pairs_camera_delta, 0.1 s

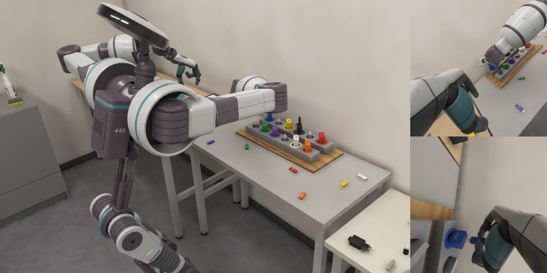R 360 -172 1980, 82 54 20, 15 -54 83, 4, tips 25 40 133, 27 73 136, 9 55 81. L -80 -279 1880, 9 86 50, -92 27 -29, 37, tips 21 -18 153, 21 -97 154, 9 -55 93. Base. Camera 1008, -9 -86 -50

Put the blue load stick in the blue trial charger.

R: position x=+1 y=+2 z=-1 rotation rx=+0.5 ry=+0.5 rz=+0.1 grip=-4 thumb thumb_x=+1 thumb_y=+3 thumb_z=-1 index index_x=+1 index_y=-4 index_z=-2 middle middle_x=+0 middle_y=+0 middle_z=+0 | L: position x=+0 y=+0 z=+0 grip=-1 thumb thumb_x=+0 thumb_y=+0 thumb_z=+0 index index_x=+0 index_y=-1 index_z=+1 middle middle_x=+0 middle_y=+1 middle_z=+0 | base forward=+0 left=+0 turn_left=+0.0
